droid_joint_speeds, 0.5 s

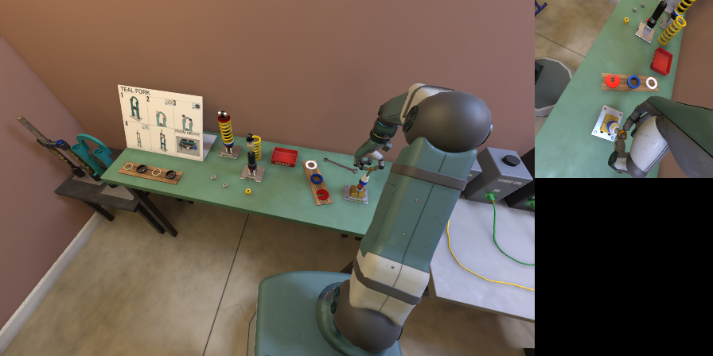R joints 19 36 91 53 -77, 535 -194 172, -32 -51 -80, 42 68 -60, 10, tips 18 29 107, 18 64 108, 6 44 74. Torso joints 655. Base. Camera 14 176 798, 60 3 -80, 4 -100 0

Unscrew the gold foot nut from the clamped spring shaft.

[0.13, 0.04, -0.07, 0.02, 2.04, 0.90, -0.002, 0.000, 0.000, 0.000, 0.000, 0.000, 0.000, 0.000, 0.000, 0.000, 0.000, 0.000, 0.000]
